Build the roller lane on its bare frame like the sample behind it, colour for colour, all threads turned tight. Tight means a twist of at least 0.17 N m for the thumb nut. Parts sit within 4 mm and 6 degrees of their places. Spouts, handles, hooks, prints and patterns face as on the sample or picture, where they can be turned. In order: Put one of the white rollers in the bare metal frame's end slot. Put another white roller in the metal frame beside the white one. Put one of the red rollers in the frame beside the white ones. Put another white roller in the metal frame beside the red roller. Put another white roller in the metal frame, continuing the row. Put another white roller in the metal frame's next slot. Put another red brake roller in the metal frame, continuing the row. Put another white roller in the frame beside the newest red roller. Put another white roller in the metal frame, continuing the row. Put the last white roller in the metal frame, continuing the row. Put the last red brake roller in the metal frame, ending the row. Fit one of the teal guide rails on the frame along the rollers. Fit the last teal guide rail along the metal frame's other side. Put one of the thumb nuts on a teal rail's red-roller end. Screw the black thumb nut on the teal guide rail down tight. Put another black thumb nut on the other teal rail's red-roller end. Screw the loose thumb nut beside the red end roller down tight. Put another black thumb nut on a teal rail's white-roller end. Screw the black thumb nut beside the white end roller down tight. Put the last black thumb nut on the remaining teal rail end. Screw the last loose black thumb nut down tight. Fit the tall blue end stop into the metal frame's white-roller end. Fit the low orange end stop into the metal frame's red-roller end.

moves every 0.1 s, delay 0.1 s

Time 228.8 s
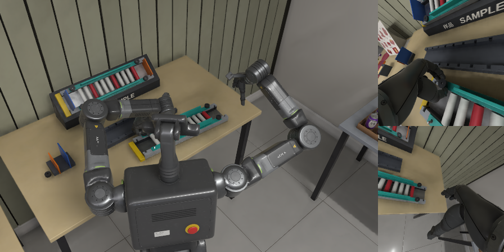C545 R561748543500600500482500598096t515488623i521606624m504606625r487607622l472604602e614743475 L457802533500600500598500483019t515469623i523434625m506435624r490459564l479461558e417734491

L498498499500501500500t505465483i498519493r500500497l501500497
L497498500500508500500t505464482i497521492m500517493r500500497
L497498500500515500500i496521492l501499498
L497498500501519500500t505463482r500500497l500500498
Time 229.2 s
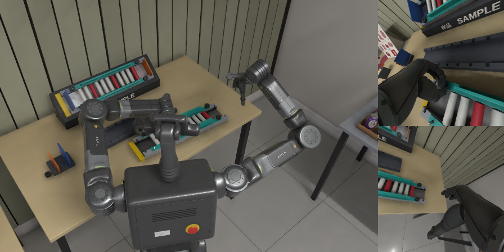C545 R561748543500600500482500598096t515488623i521606624m504606625r487607622l472604602e614743475 L457802533500600500597500476017t515468623i525435625m506437624r491460561l480461556e416734491

L497499500501521500500l500500498e487492494
L498499500500522500500t503464482i497519493m499515493r500500497l500500498
L498499501500522500500t501466483i497518493m499513494r499499498l500499498
L499499501500522500500t499467485i497518494m500511495
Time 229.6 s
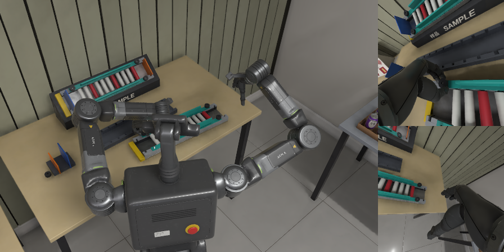C545 R561748543500600500482500598096t515488623i521606624m504606625r487607622l472604602e614743475 L457801533500600500587500451016t519468624i524435625m505438624r491460558l479461553e411732488

L499498500501522500500t498469486i498517494r499499499l500499499
L499498500500522500500t497469486r500499499l500499499
L499499500500522500500t496470487m500510496
L500499500500522499500t495470487r500499499l500499499e483496491
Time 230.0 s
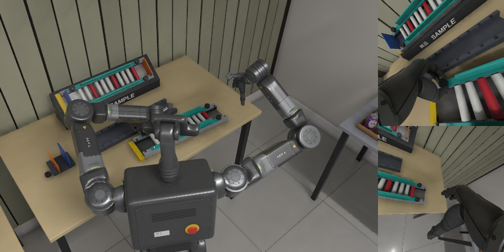C545 R561748543500600500482500598096t515488623i521606624m504606625r487607622l472604602e614743475 L457801533500600500569500428016t520468623i524435625m505439624r490459557l478459552e405731486

L500499499501522499500t495471487r500499499
L500499499501522500500t494472487m501509496r500498499
L500499499500522500500
L500498499500522500500
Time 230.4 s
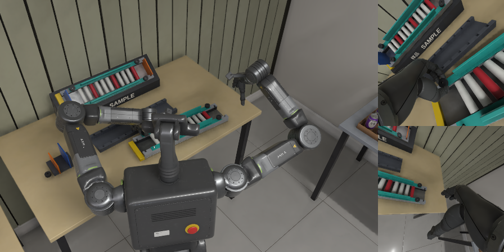C545 R561748543500600500482500598096t515488623i521606624m504606625r487607622l472604602e614742475 L456801533500600500546500411016t521467623i524434625m505439624r490457556l478458551e398730483

L500498499500522499500t492471487m500510496
L501499499500522499500
L501499499500523499500e482502489
L501499499500523500500t490471486i498519493
